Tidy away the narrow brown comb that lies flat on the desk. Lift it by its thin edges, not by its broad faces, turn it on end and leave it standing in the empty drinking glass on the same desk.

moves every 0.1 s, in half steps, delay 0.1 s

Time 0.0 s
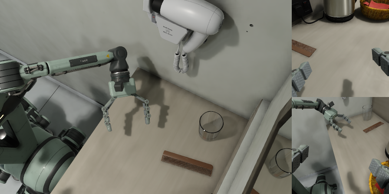C564 R396692273558547567556537426116e321737217 L464741337512551415404485477116e386678353

hold
L511500493503496503500
L530500483509488505500
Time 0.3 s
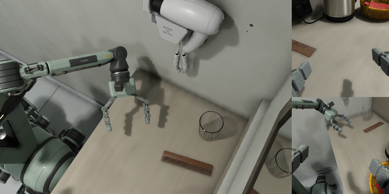C564 R396692273558547567556537426116e322737217 L465741337512552415404484477116e386678353

L545500475515480507500
L553500472518476510500
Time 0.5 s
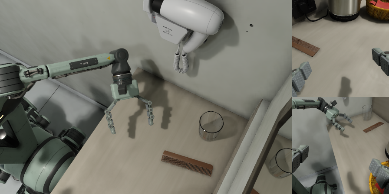C564 R396692273558547567556537426116e321737217 L469741335516556418406483471116e386679351

L557500470519474511500
L556502471519472511500
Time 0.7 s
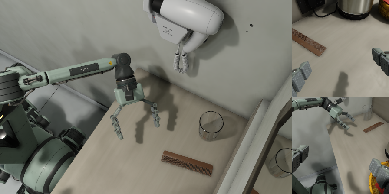C564 R396692273558547567556537426116e321737217 L475741331520562424410482461116e386682347

L552504473519472511500e501520474
L549504473519472511490e503512487
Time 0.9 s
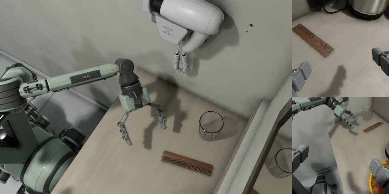C564 R396692273558547567556537426116e321737217 L481741328525569432416481450116e386685343

L545504475519472511500e505510491
L541506480519472511479e508512491
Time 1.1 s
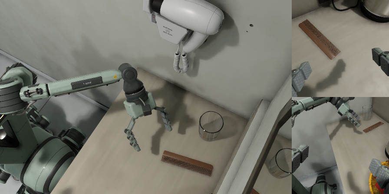C564 R396692273558547567556537426116e321737217 L487742325528577443424481438115e387687341

L536508483521472510500e511512491
L531510485521472510483e512514489
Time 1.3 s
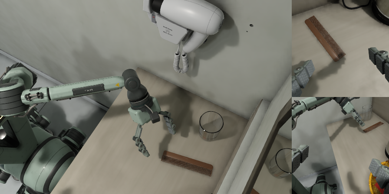C564 R396692273558547567556537426116e321737217 L491742323530581449430483431101e388688341

L527512486519472511500e516516490
L522516490519472511500e519518493
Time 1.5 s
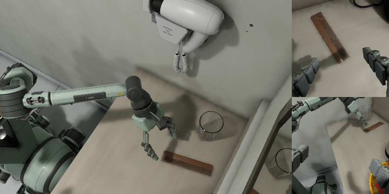C564 R396692273558547567556537426116e321737217 L494743321531586460439486422090e389689340

L516518493519474511500e520524488
L514518496519474511500
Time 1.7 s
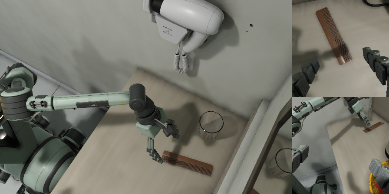C564 R396692273558547567556537426116e321737217 L496745320531590470448489415090e392691339

L508522497519474511500
L505526497518476510500
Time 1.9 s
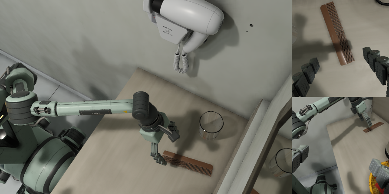C564 R396692273558547567556537426116e321737217 L498747320529594480457494410090e394695337

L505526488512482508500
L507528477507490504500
